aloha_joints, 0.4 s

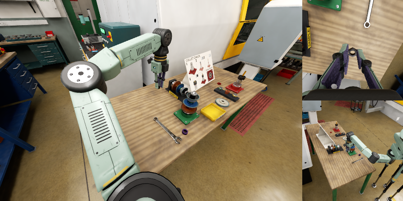R joints -33 116 84 82 64 100 -91, 751 -116 225, -1 1 -100, -62 78 1, 18. Torso joints 618. Base. Head -7 41. Camera 240 -10 555, 75 -9 -66, -12 -99 0
[-0.574, 2.031, 1.461, 1.438, 1.125, 1.737, -1.596, 0.15, 0.618, 0.000, 0.000, 0.000, -0.118, 0.720]

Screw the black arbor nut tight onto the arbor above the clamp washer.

[-0.387, 2.057, 1.435, 1.422, 1.101, 1.766, -1.959, 0.11, 0.618, 0.000, 0.000, 0.000, -0.118, 0.720]
